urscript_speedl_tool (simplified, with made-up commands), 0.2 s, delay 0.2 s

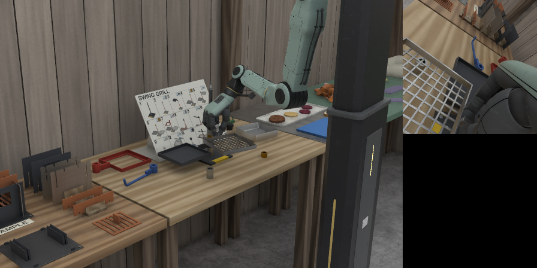R 67 758 2179, -2 100 7, -88 1 -48, 0, tips 17 41 148, 22 66 150, 8 54 76, -15 53 134. Base. Camera 887, 0 33 94, 100 0 0

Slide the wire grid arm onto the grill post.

speedl(in_tool([0.000, 0.003, -0.042, 0.00, 0.00, 0.00]), a=5)
rq_move(239)
set_thumb([0.011, -0.032, 0.000])
set_index([-0.005, 0.043, 0.000])
set_middle([0.000, -0.002, 0.022])
set_ring([0.010, -0.049, -0.179])
set_base([0.000, 0.000, 0.00])
